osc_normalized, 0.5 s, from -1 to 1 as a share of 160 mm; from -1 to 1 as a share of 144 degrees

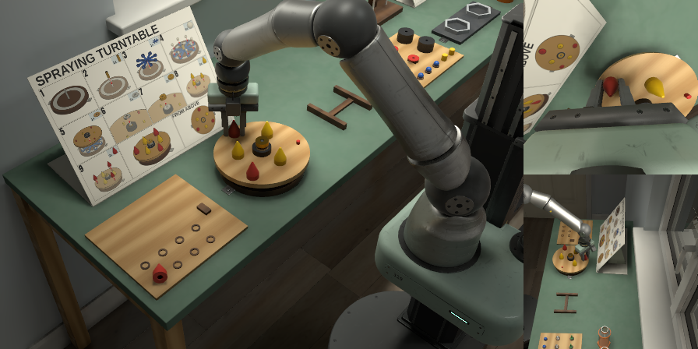R 113 -514 59, 0 -1 -100, -70 72 0, 27. Camera 882 282 978, -53 -49 -69, -68 73 1

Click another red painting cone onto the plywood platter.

[-0.003, 0.000, 0.069, 0.000, 0.000, 0.000, 1.00]
